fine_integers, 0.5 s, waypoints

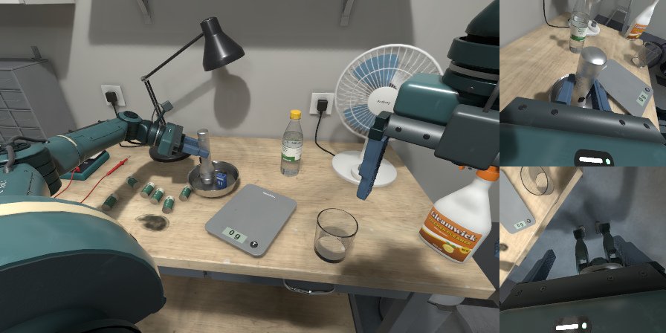R 350 43 319, 0 0 -100, 0 -100 0, 110. L 495 572 128, 68 -60 -42, -66 -75 -1, 30. Camera 97 58 494, 63 54 -55, 65 -76 0
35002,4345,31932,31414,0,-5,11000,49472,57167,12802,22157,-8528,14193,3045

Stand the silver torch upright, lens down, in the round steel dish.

34980,4313,31945,31414,-5,2,11000,49459,57174,12144,22156,-8530,14189,21
